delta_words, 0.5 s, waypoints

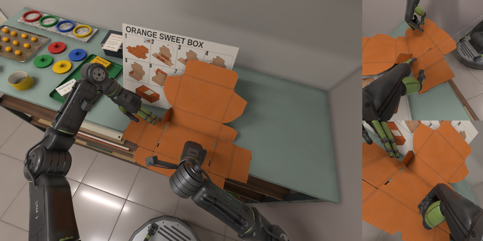R 60 614 164, 0 100 0, 32 0 95, 0, tips 22 45 81, 17 47 124, 6 44 74, -10 40 67, -22 38 61. L -162 619 335, -8 100 2, -96 -8 26, 55, tips 34 -78 99, 27 -144 97, 4 -153 102, -9 -38 59, -21 -38 55. Base. Camera 1510, 6 89 46, 100 -6 0

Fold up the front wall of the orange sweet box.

R right 27 down 13 away 73 tipnear 3 ccw 14 tipleft 1t499499499i500500501m500500500r500500500l500500498 L left 24 down 10 near 98 ccw 11 tipright 4 close 1t499500500i500500500m500500500r500499500l500500500 B500500500
